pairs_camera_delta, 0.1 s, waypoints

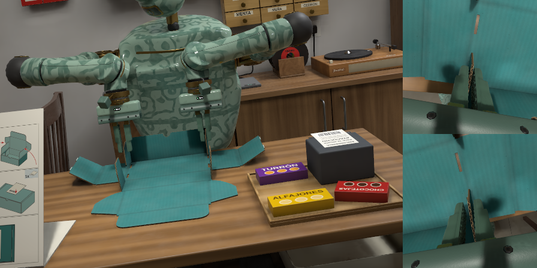R -206 36 1417, 13 98 14, -99 13 3, 13. L 12 6 1416, 13 98 14, -99 12 8, 6. Base. Camera 1300, -13 -95 -28

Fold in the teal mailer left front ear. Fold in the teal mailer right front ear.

R: position x=-1 y=+0 z=+0 rotation rx=+0.1 ry=-0.2 rz=-0.2 grip=+11 | L: position x=+5 y=+0 z=+0 rotation rx=-0.9 ry=-6.0 rz=-1.0 grip=+18 | base forward=+0 left=+0 turn_left=+0.0
